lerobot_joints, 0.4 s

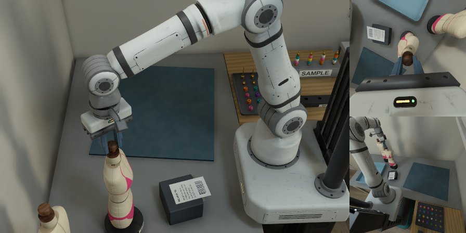R joints -19 16 94 0 70 75, 538 162 368, 0 0 -100, 84 55 0, 26. Torso joints 538. Base. Camera 404 871 1153, -2 -72 -70, -100 4 0
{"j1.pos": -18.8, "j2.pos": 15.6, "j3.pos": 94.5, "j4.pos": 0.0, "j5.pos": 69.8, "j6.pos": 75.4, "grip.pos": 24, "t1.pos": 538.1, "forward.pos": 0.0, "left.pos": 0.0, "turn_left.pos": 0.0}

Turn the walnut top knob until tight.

{"j1.pos": -18.8, "j2.pos": 15.5, "j3.pos": 94.7, "j4.pos": -0.1, "j5.pos": 69.7, "j6.pos": 127.9, "grip.pos": 14, "t1.pos": 538.1, "forward.pos": 0.0, "left.pos": 0.0, "turn_left.pos": 0.0}
